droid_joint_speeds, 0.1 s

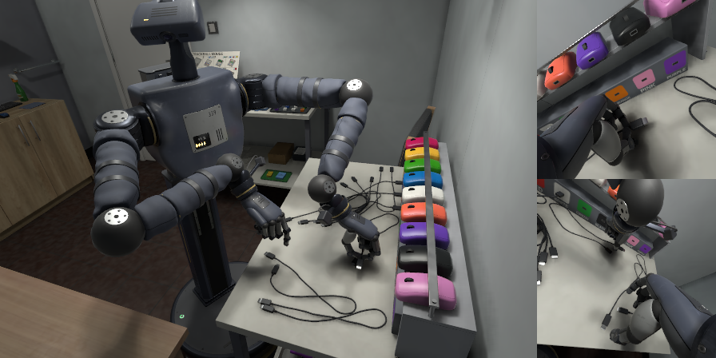R joints 75 25 -96 131 -146 91 -88, 395 -4 82, 0 0 -100, 97 25 0, 50, tips 15 2 124, 15 91 125, 6 43 74, -10 40 66, -21 39 59. L joints 93 28 -123 101 -136 71 -51, 581 145 23, 11 -9 -99, -82 -57 -4, 0, tips 17 -38 106, 19 -51 108, 7 -45 62, -10 -43 55, -22 -42 50. Torso joints 688. Base. Camera 947 -410 672, -69 51 -51, 63 77 -8

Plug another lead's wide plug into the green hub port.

[0.00, 0.00, 0.00, 0.02, -0.01, 0.01, 0.01, 0.48, 0.000, 0.000, 0.000, 0.000, 0.000, 0.000, 0.000, 0.000, 0.000, 0.000, 0.000, 0.000, 0.000, 0.000, 0.000, -0.09, 0.06, 0.16, 0.07, 0.41, 0.81, 0.86, 1.00, 0.003, -0.023, -0.013, 0.004, 0.016, -0.014, 0.000, 0.000, 0.000, 0.000, 0.000, 0.000, 0.000, 0.000, 0.000, 0.000, 0.000, 0.000, 0.00]
